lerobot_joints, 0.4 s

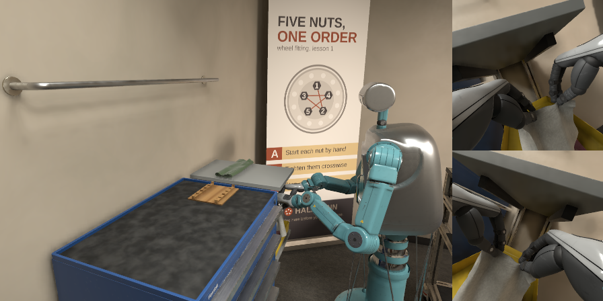R joints 19 13 -41 111 -14 -48 55, 517 -3 792, 38 42 -82, 90 1 43, 0, tips 15 45 123, 23 53 125, 4 53 124. L joints 16 22 -35 116 -5 -45 53, 516 69 793, 39 -42 -82, -90 0 -43, 0, tips 16 -42 124, 21 -55 126, 4 -53 126. Torso joints 234. Base. Camera 181 1424 1439, 40 -88 -24, -91 -42 -1
{"right_j1.pos": 19.3, "right_j2.pos": 12.7, "right_j3.pos": -40.8, "right_j4.pos": 111.1, "right_j5.pos": -13.6, "right_j6.pos": -47.7, "right_j7.pos": 54.8, "right_grip.pos": 0, "right_thumb_x.pos": 15.3, "right_thumb_y.pos": 45.1, "right_thumb_z.pos": 123.1, "right_index_x.pos": 23.4, "right_index_y.pos": 52.7, "right_index_z.pos": 125.1, "right_middle_x.pos": 4.0, "right_middle_y.pos": 52.5, "right_middle_z.pos": 124.1, "left_j1.pos": 16.1, "left_j2.pos": 22.2, "left_j3.pos": -34.7, "left_j4.pos": 116.3, "left_j5.pos": -5.3, "left_j6.pos": -44.6, "left_j7.pos": 53.2, "left_grip.pos": 0, "left_thumb_x.pos": 16.2, "left_thumb_y.pos": -41.5, "left_thumb_z.pos": 123.9, "left_index_x.pos": 21.1, "left_index_y.pos": -54.7, "left_index_z.pos": 125.8, "left_middle_x.pos": 4.1, "left_middle_y.pos": -53.2, "left_middle_z.pos": 125.8, "t1.pos": 234.2, "forward.pos": 0.0, "left.pos": 0.0, "turn_left.pos": 0.0}

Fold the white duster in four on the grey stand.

{"right_j1.pos": 23.4, "right_j2.pos": 10.5, "right_j3.pos": -39.3, "right_j4.pos": 102.1, "right_j5.pos": -14.3, "right_j6.pos": -40.8, "right_j7.pos": 55.0, "right_grip.pos": 0, "right_thumb_x.pos": 17.7, "right_thumb_y.pos": 65.7, "right_thumb_z.pos": 112.8, "right_index_x.pos": 20.1, "right_index_y.pos": 39.8, "right_index_z.pos": 118.7, "right_middle_x.pos": 5.0, "right_middle_y.pos": 46.8, "right_middle_z.pos": 121.1, "left_j1.pos": 20.7, "left_j2.pos": 20.3, "left_j3.pos": -34.4, "left_j4.pos": 107.4, "left_j5.pos": -5.0, "left_j6.pos": -37.9, "left_j7.pos": 52.3, "left_grip.pos": 0, "left_thumb_x.pos": 17.7, "left_thumb_y.pos": -59.8, "left_thumb_z.pos": 115.8, "left_index_x.pos": 19.7, "left_index_y.pos": -40.2, "left_index_z.pos": 119.8, "left_middle_x.pos": 4.9, "left_middle_y.pos": -45.3, "left_middle_z.pos": 122.0, "t1.pos": 234.3, "forward.pos": 0.0, "left.pos": 0.0, "turn_left.pos": 0.0}
